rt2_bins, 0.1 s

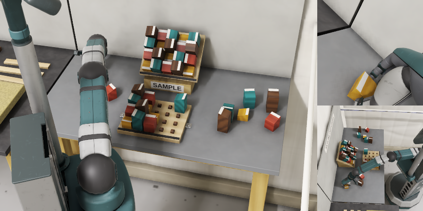R 160 782 24, -12 4 -99, 32 95 0, 23, tips 15 20 125, 15 72 126, 7 44 74. Base. Camera 52 -913 1270, 16 73 -66, 97 -25 -4

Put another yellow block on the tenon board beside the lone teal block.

0 128 128 128 128 128 128 237 128 133 127 129 123 127 128 128 126 128 128 128
